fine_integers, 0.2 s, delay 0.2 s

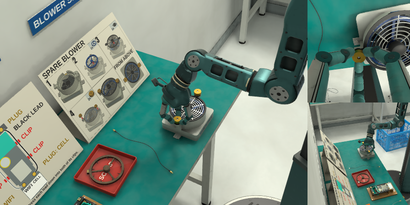R 343 181 89, 0 0 -100, -27 -96 0, 20, tips 0 -18 152, 16 9 153, -16 9 152. Camera -400 712 1076, 61 -36 -70, -57 -82 -7
34326,18105,8942,-31113,4309,-16,1988,0,-1777,15232,1576,910,15252,-1624,937,15167

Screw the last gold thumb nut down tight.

34234,18066,8937,-29236,11489,20,479,0,-575,14683,75,-41,14451,-326,189,14468
